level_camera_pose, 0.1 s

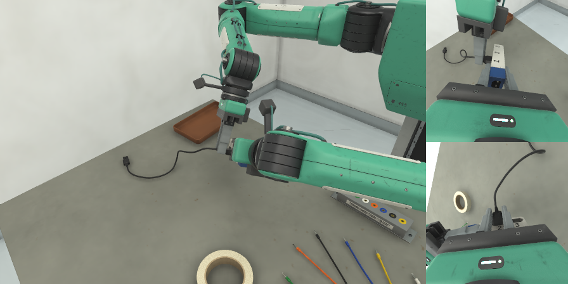R -8 473 585, -29 84 -46, -15 44 89, 22. L 49 455 540, -22 60 77, 95 31 3, 30. Camera 599, -4 61 79, 100 6 0
R498618396471584454485544589022 L512614385478560577595531503030

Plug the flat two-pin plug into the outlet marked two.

R501619396473585454486544589000 L511613385473558577594534507000
